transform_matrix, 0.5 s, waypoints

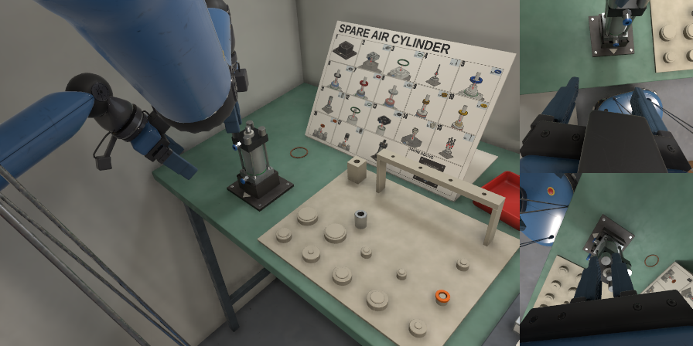R 477 165 986, 0 0 -100, 82 57 0, 19. L 354 205 954, 46 -20 -86, -39 -92 0, 80. Base. Camera -8 -416 1431, 53 58 -61, 64 -75 -15
right matrix: -0.575 0.818 0.003 0.477 0.818 0.575 0.002 0.165 0.000 0.003 -1.000 0.986; gripper: 0.019
left matrix: 0.797 -0.388 0.463 0.354 -0.334 -0.921 -0.198 0.205 0.503 0.003 -0.864 0.954; gripper: 0.080
base: 0.000 0.000 0.000

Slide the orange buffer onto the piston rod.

right matrix: -0.367 0.930 -0.020 0.466 0.921 0.366 0.130 0.078 0.128 0.029 -0.991 0.986; gripper: 0.036
